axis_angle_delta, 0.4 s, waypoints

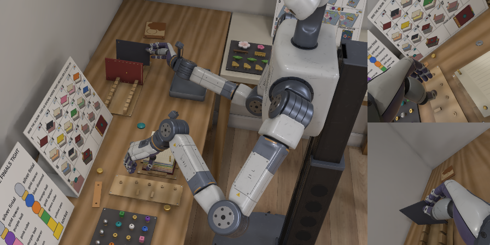R 619 -446 123, 98 -11 -14, -10 -99 1, 0, tips 15 42 124, 20 55 125, 4 54 125, -13 53 121, -28 51 109. L 498 201 95, 0 0 -100, -100 0 0, 31, tips 15 -24 125, 21 -70 126, 4 -70 126, -12 -70 122, -28 -72 110. Base. Camera 230 1342 1325, 9 -75 -66, -98 -17 6

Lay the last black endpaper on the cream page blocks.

right position: -3.0 1.9 10.0; rotation: 0.79 0.16 0.59 5.5; thumb: 0.3 2.3 -1.0; index: 0.0 -1.2 -0.5; middle: 0.0 -0.6 -0.3; ring: 0.1 -0.2 -0.1; little: 0.0 0.0 0.0
left position: 0.0 0.0 0.0; gripper: 3.1; thumb: 0.0 0.0 0.0; index: 0.0 0.1 0.0; middle: 0.0 0.0 0.0; ring: 0.0 0.0 0.0; little: 0.0 0.0 0.0
base: 0.0 0.0 0.0
